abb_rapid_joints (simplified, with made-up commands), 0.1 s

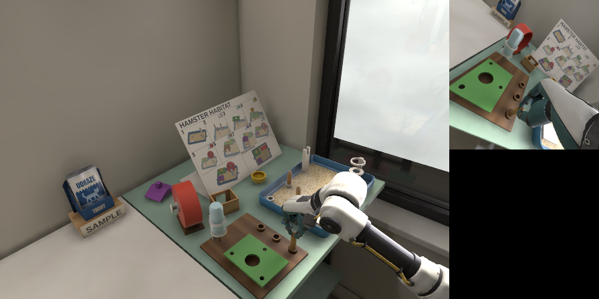R joints 7 10 114 -1 -81 16, 472 -300 82, 6 -2 -100, 97 -24 6, 0, tips 15 35 125, 17 55 126, 6 44 68, -10 40 60, -21 40 54. Torso joints 366. Base. Camera 259 265 689, 52 -69 -50, -82 -56 -7
MoveAbsJ [7.2,10.2,114.1,-0.6,-80.6,16.1], v10, fine, tool0;
g_MoveTo 0.0;
Set_thumb [14.5,35.3,124.6];
Set_index [16.6,54.8,125.9];
Set_middle [6.3,44.0,67.6];
Set_ring [-9.7,40.0,60.2];
Set_little [-21.2,39.5,54.3];
Set_torso [366.4];
Set_base [0.0,0.0,0.0];

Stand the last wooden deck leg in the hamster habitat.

MoveAbsJ [9.5,11.7,115.5,0.8,-84.1,16.3], v100, fine, tool0;
Set_thumb [15.8,45.2,121.5];
Set_index [17.1,45.8,122.7];
Set_middle [6.3,44.0,64.6];
Set_ring [-9.7,41.0,57.2];
Set_little [-21.2,40.5,52.3];
